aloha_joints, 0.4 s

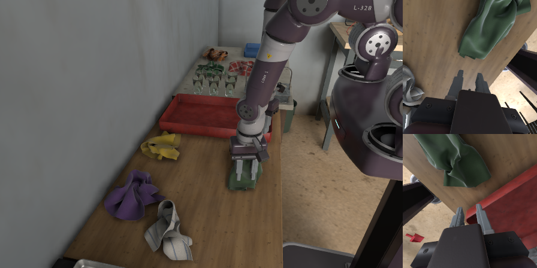R joints -4 30 38 110 -15 1 -46, 342 -172 868, 0 -1 -100, 91 -42 0, 31. L joints -16 16 63 85 0 15 -55, 364 100 870, 0 0 -100, -95 -31 0, 31. Torso joints 774. Base. Camera 319 734 1419, 22 -81 -55, -97 -26 -2
[-0.285, 0.286, 1.096, 1.486, -0.009, 0.268, -0.965, 0.33, -0.065, 0.521, 0.671, 1.925, -0.264, 0.023, -0.809, 0.33, 0.774, 0.000, 0.000, 0.000]

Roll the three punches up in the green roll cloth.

[-0.380, 0.297, 1.109, 1.488, 0.014, 0.242, -1.081, 0.33, -0.213, 0.578, 0.625, 1.948, -0.352, -0.013, -0.892, 0.33, 0.774, 0.000, 0.000, 0.000]
